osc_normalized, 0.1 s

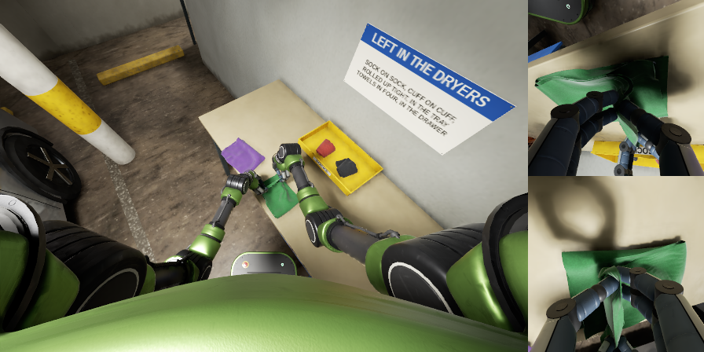R 542 -94 882, -27 -12 -96, -75 -59 29, 0, tips 0 -6 145, 12 5 146, -12 6 147. L 482 1 882, -2 -51 -86, 99 12 -9, 0, tips 0 11 146, 12 -5 147, -12 -4 147. Base. Head 0 63. Camera 97 0 1784, 45 0 -89, 0 -100 0

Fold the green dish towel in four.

[0.000, 0.000, 0.000, 0.000, 0.000, 0.000, 1.00, 0.000, 0.000, 0.000, 0.000, 0.000, 0.000, 0.000, 0.000, 0.000, 0.000, 0.000, 0.000, 0.000, 0.000, 0.000, 1.00, 0.000, 0.000, 0.000, 0.000, 0.000, 0.000, 0.000, 0.000, 0.000, 0.000, 0.000, 0.000, 0.000, 0.000]
